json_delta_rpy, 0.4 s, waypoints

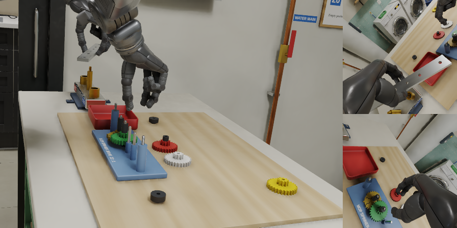R 467 13 120, 0 0 -100, 87 49 0, 36, tips 15 21 124, 24 73 126, 6 72 125, -10 39 64, -21 39 59. L 423 322 182, 0 0 -100, -94 35 0, 23, tips 15 -28 124, 24 -65 126, 6 -66 125, -10 -43 56, -22 -42 51. Base. Camera 194 -827 355, 37 89 -28, 93 -36 10

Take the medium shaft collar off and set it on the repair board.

{"right": {"position": {"x": -27.9, "y": -2.1, "z": -9.8}, "rotation": {"roll": -0.1, "pitch": 0.3, "yaw": 0.0}, "thumb": {"thumb_x": 0.1, "thumb_y": 0.1, "thumb_z": 0.0}, "index": {"index_x": 0.0, "index_y": 0.1, "index_z": 0.0}, "middle": {"middle_x": 0.0, "middle_y": -0.8, "middle_z": 0.0}, "ring": {"ring_x": 0.0, "ring_y": 0.7, "ring_z": 1.4}, "little": {"little_x": -0.3, "little_y": -0.2, "little_z": -0.2}}, "left": {"position": {"x": 0.2, "y": 0.1, "z": 0.7}, "grip": 0.08, "thumb": {"thumb_x": 2.5, "thumb_y": -20.9, "thumb_z": -6.9}, "index": {"index_x": -2.0, "index_y": 11.9, "index_z": -3.8}, "middle": {"middle_x": 0.3, "middle_y": 9.0, "middle_z": -3.1}, "ring": {"ring_x": -0.2, "ring_y": -0.3, "ring_z": -0.1}, "little": {"little_x": 0.4, "little_y": 0.0, "little_z": -0.1}}, "base": {"forward": 0.0, "left": 0.1, "turn_left": 0.0}}
